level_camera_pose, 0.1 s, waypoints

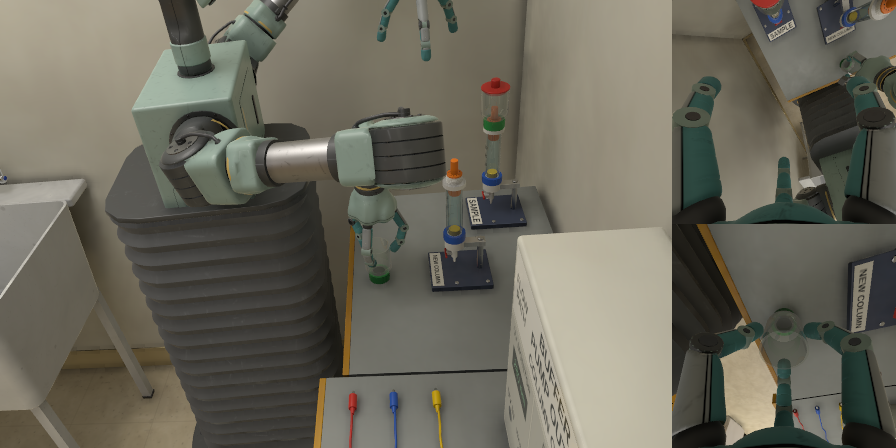R -12 768 931, 0 100 0, 67 0 -75, 53, tips 0 -35 147, 29 17 147, -30 17 147. L 112 434 1157, 0 100 0, 3 0 -100, 142, tips 0 82 147, 71 -41 147, -71 -41 147. Base. Camera 844, -7 60 80, 99 12 0
R497692483500600500567500425053t500500500i500500500m500500500 L528609539500600500503500400142t500500500i500500500m500500500 B500500500

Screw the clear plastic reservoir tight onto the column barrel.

R497693483500600500566500425035t500505500i498499500m502499500 L528609539500600500502500400142
